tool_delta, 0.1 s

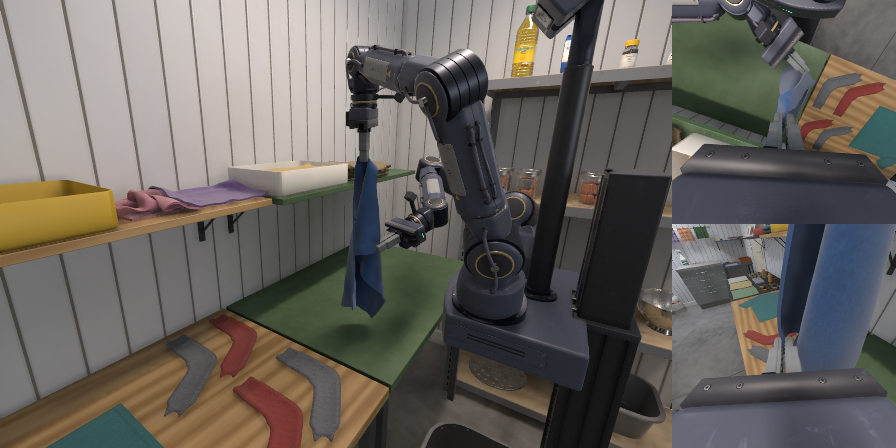R 116 286 808, -81 31 -50, -53 0 85, 3. L 75 53 861, 3 100 8, -34 9 -93, 5. Base. Camera 585, 0 27 96, 100 -1 0

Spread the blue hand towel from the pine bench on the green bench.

R500502501500500500499 L500500500500500500495 B500500500
